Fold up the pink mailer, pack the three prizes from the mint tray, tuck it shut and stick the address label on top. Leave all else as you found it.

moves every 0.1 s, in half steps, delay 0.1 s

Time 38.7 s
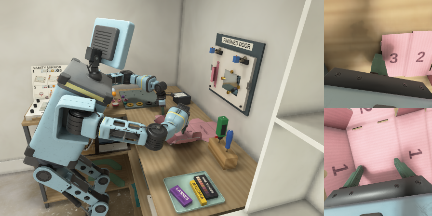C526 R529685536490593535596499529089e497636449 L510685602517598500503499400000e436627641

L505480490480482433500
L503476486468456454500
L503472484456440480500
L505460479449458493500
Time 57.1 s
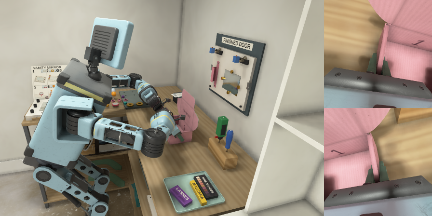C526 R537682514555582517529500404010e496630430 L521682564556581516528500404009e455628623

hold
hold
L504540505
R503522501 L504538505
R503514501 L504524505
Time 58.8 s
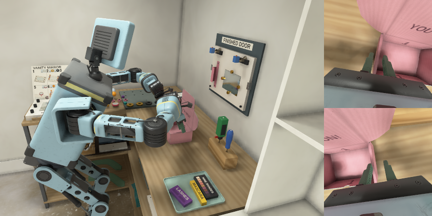C526 R536661506530595510539497408033e497616428 L518662564540591511526500403026e455616624

R534478377483446519507 L496420529493556522503
R536490372488442509500 L497428539495566510500
R538494371489438506507e471496432 L500436540496568501500
R537498369491436505500e471496438 L506444538497568497500
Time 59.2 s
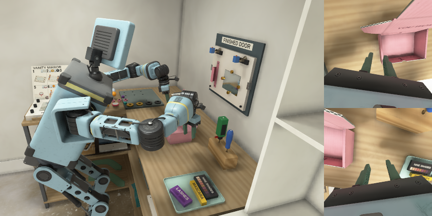C526 R544654477510599504575495434051e491613413 L517642571524597493482498402029e450608629

R535498374491434505506e472498448 L509450535497566492500
R528502379491434505500e476500458 L514458531498564488500
R525502389493434505507 L519464529496560484500
R522510396496438506500 L526476525496556482500
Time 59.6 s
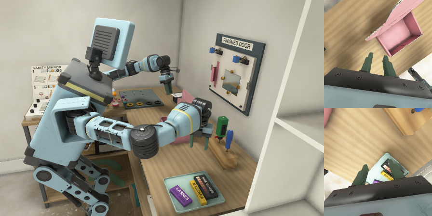C526 R550654453505600503596495472058e487612405 L518632578523595481442498418029e447607632

R519520406496442506504 L531484521495554481500
R515532420496448506500 L533492514497548480500
R511546436497458503500 L533502509497542480500
R508554459499474503500 L534512505498536482500
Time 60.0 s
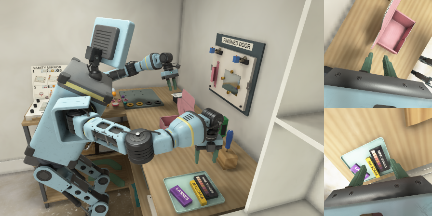C526 R554659430500600501598500519069e484615399 L526628582526590466413506451029e448610632

R505554479500486500500 L530524500498530484500
R502534493 L523528494500520489500
L513528495500508494500e504512499
Re502494499 L505516496e499502503
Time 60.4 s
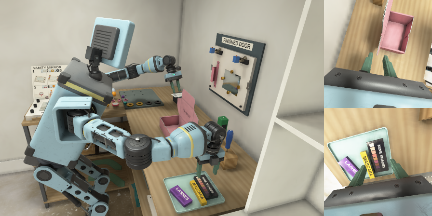C526 R555668426500600501596500528069e483618398 L531633582527588460406514467029e449614631

L500506500500500500500
R500500500 L500500500
hold
hold
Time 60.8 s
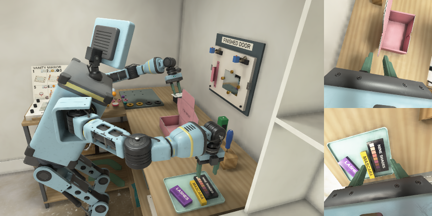C526 R555668426500600501596500528069e483618398 L532635581528587460406515468029e449614631

hold
R498500501 L499500498
R497498499 L497500497
hold
R500500500
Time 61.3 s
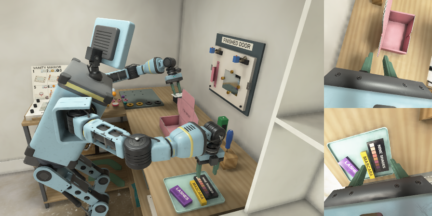C526 R555668426500600501596500528069e483618398 L531635581528587460406515468029e449614631

hold
hold
R511528502500498500500
R522554502
R520558501
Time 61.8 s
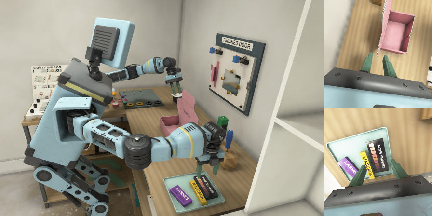C526 R555670426500600501596500528069e483619399 L531635581528587460406515468029e449614631

R511546502500498500500
R503526501
R500508500
hold
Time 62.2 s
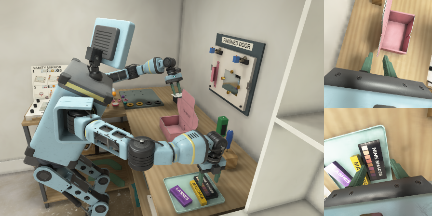C526 R558680426500600501596500529069e485623402 L531635581528587460406515468029e449614631

hold
R498508501
R496514500
R496514500
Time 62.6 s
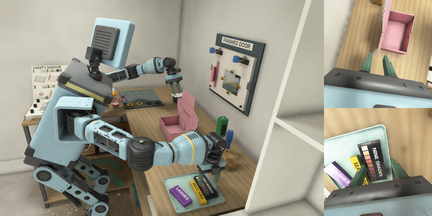C526 R558681426500600501596500529069e485623402 L531635581528587460406515468029e449614631

R498510501
hold
hold
R496504500
R490504497
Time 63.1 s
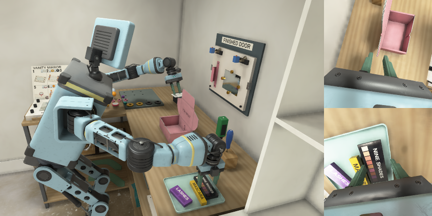C526 R558682426500600501596500529069e485624401 L531635581528587460406515468029e449614631

R490504495
R492506496
R495512498
R497516499
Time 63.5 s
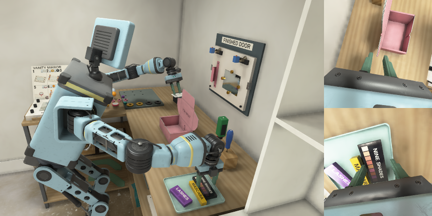C526 R556682426500600501596500529069e484624400 L531635581528587460406515468029e449614631

R497520499 L502500499
R499524498500502500497
hold
R502524499500500500497
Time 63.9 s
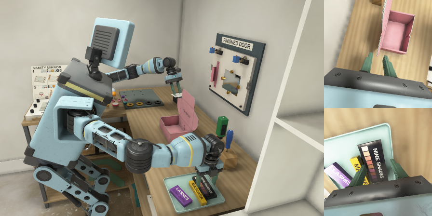C526 R556683426499600500596501529066e484624400 L531635581528587460406515468029e449614631

hold
R502522499501500497497
hold
R504522499500500496497
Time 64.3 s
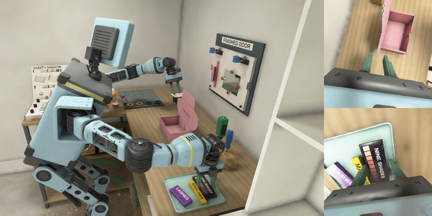C526 R555683425498600500596502529061e484624400 L531635581528587460406515468029e449614631

hold
R504522500500500496497
hold
R506522500503500497497
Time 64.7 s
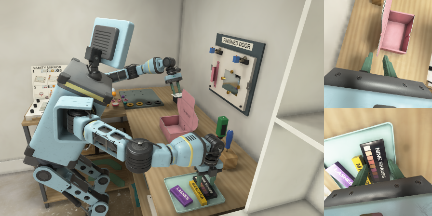C526 R555683425498600499596502529057e484624400 L531635581528587460406515468029e449614631

hold
R506522500500500496497
hold
hold
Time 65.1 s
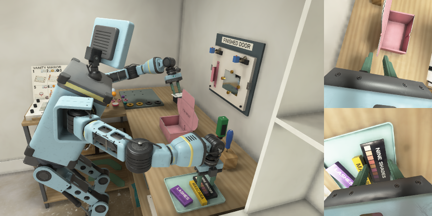C526 R555683425498600500596502529055e484624400 L531634581528587460406515468029e449614631

hold
hold
hold
hold
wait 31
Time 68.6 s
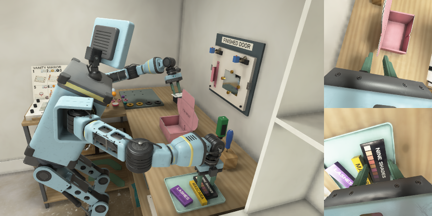C526 R556683426498600500596502529055e484624400 L531635581528587460406515468029e449614631

hold
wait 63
R501510497e495494491
R501500497
R499498498
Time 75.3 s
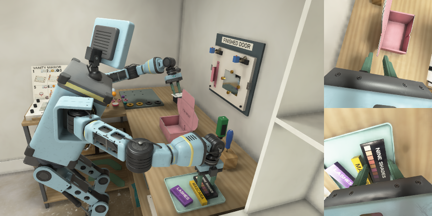C526 R556682426499600500596501529054e484624400 L531635581528587460406515468029e449614631

R497498499501502497515
R498498501
hold
hold
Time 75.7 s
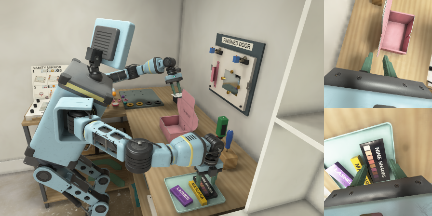C526 R555682426500600500596500528068e483623399 L531634581528587460406515468029e449614631

R500502500
R498508501
R498514501
R500514500
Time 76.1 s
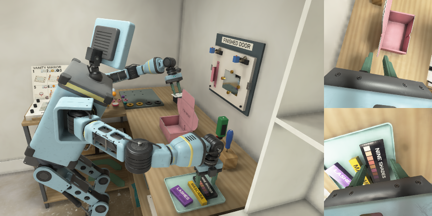C526 R555683426500600500596500529068e483624399 L531635581528587460406515468029e449614631

R502510499
R500506500
hold
R500500500
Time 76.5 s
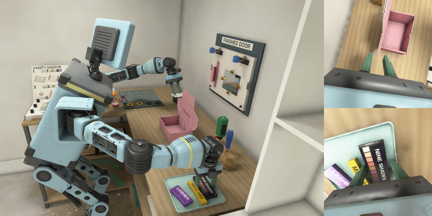C526 R555685426500600500596500528068e483624399 L531635581528587460406515468029e449614631

R500500500500498500497
hold
R500500500500500500497
hold
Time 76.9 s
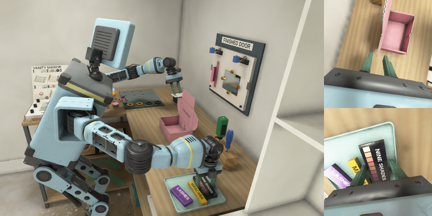C526 R555685426500600500596500529062e483624399 L531635581528587460406515468029e449614631

R500500500500500500497
hold
R501500502500500500497
hold
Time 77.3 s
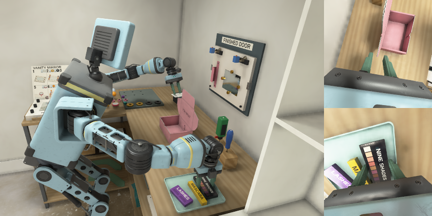C526 R555685426500600500596500529058e483624399 L531635581528587460406515468029e449614631

R500500500500500500497
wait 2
R500490500
R500474500
R502450499
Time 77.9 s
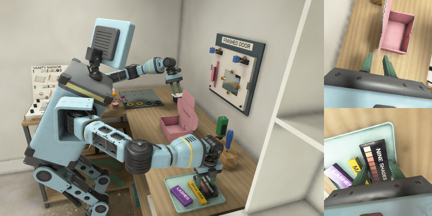C526 R555683426500600500596500529058e483624399 L531635581528587460406515468029e449614631

R501430502
R497410516
R492400537
R486418571e515464522
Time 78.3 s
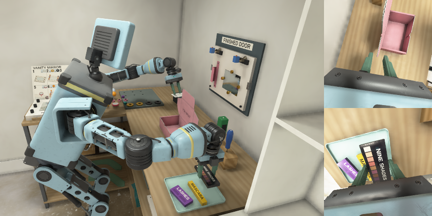C526 R555667428500600501596500529058e484619399 L531635581528587460406515468029e449614631

R480448603e521472533
R475476622e523486540
R470492628e526496548
R467496631e529500555
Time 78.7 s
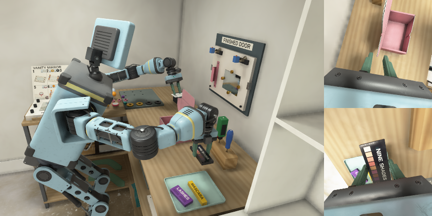C526 R550657451500600500596500529058e488613405 L531635581528587460406515468029e449614631

R465500630e529500562
R462502629e529498568
R463498626e524496570
R463502625e521498575
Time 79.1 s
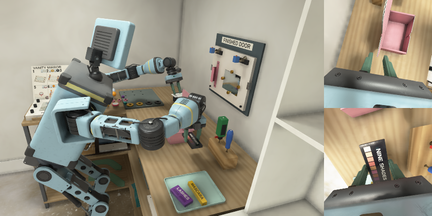C526 R542657483499600500596501529058e495613423 L531635581527587460406515468029e449614631

R463500620
R462506616500498500500
R466500611
R468504603
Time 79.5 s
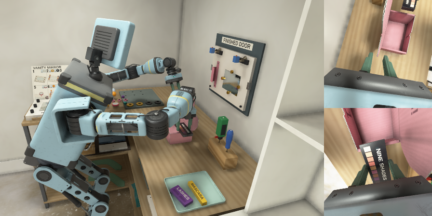C526 R535657506500600500595500530058e498613436 L531635581528587460406515468029e449614631

R469506596e501498578
R474510586e497496573
R480514578
R484518566
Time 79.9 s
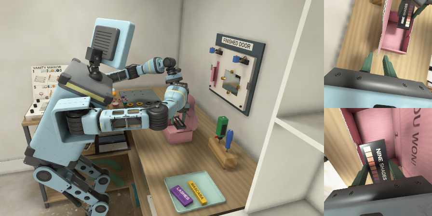C526 R529659526499600500595500530058e499613454 L531635581528587460406515468029e449614631

R487522552
R492512531
hold
hold
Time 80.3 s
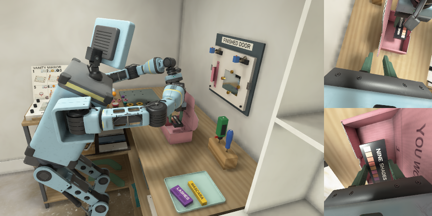C526 R527662536499600500595500530058e498614464 L531635581528587460406515468029e449614631

hold
R498532511
R498564522500502500500
R496582518
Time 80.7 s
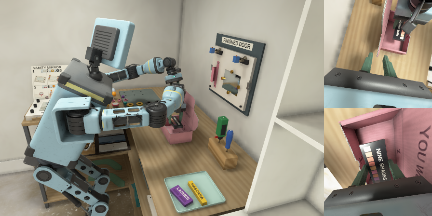C526 R526667537499600500595500530058e498616465 L531635581528587460406515468029e449614631

R500578511e496532508
R499566503e498526505
R500546500
R500526500
